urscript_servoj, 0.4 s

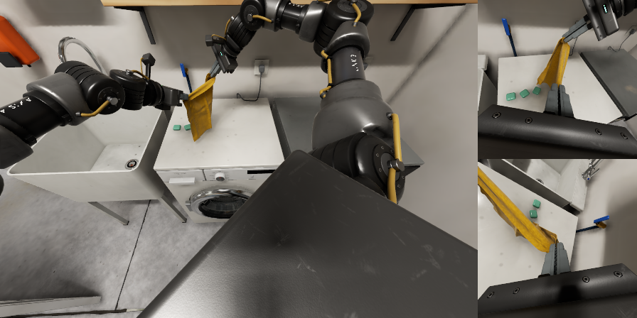R joints 121 62 -116 83 -53 11 36, 659 -499 275, 61 20 -77, 79 -24 57, 2. L joints 100 -16 -100 58 -25 7 -77, 607 -311 272, 26 -81 -53, -95 -31 0, 2. Torso joints 746. Camera 101 -56 585, 42 -45 -79, -73 -68 0
servoj([2.1055, 1.0876, -2.0253, 1.4433, -0.9174, 0.1892, 0.6257]) # right
rq_move(251) # right
servoj([1.7399, -0.2734, -1.7493, 1.0073, -0.4412, 0.1143, -1.3441]) # left
rq_move(251) # left
set_torso([0.746])

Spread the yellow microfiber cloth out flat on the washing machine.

servoj([2.1049, 1.0875, -2.0264, 1.4438, -0.9175, 0.1874, 0.6241]) # right
rq_move(255) # right
servoj([1.7399, -0.2716, -1.7501, 1.0117, -0.4432, 0.1124, -1.3435]) # left
rq_move(255) # left
